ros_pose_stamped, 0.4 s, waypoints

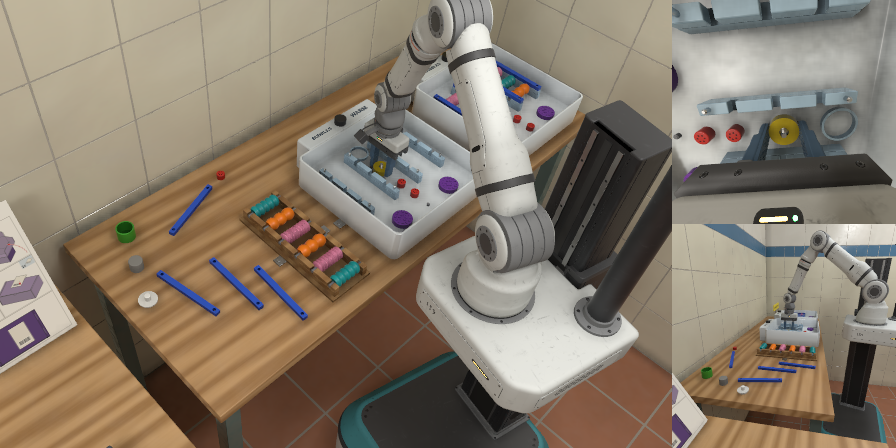R -24 -497 51, 0 0 -100, 24 -97 0, 41. Base. Camera 796 485 1255, -38 -54 -75, -85 51 7
pose: {position: {x: -0.0242, y: -0.4972, z: 0.0509}, orientation: {x: -0.993, y: -0.118, z: -0.001, w: 0.000}}
gripper: {position: 0.0406}
base: {forward: 0.0000, left: 0.0000, turn_left: 0.000}

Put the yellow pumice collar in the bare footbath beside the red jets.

pose: {position: {x: -0.0243, y: -0.4972, z: 0.0507}, orientation: {x: -0.993, y: -0.119, z: -0.001, w: 0.000}}
gripper: {position: 0.0556}
base: {forward: 0.0001, left: 0.0000, turn_left: 0.000}
